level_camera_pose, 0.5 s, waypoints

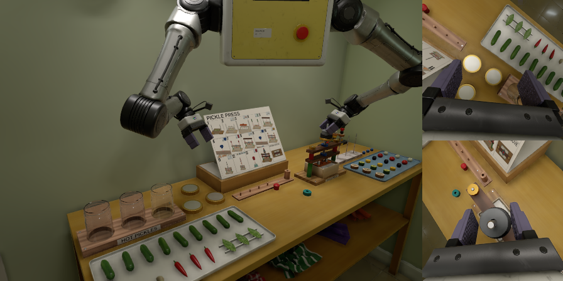R 567 346 1254, -71 71 -5, -7 0 100, 55. L -35 315 966, 52 79 -32, -50 -2 -86, 94. Base. Camera 594, 0 31 95, 100 0 0
R642586564429571495493500600055 L491579492552579468450498414094 B500500500

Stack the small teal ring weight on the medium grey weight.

R648580564429571495493500600056
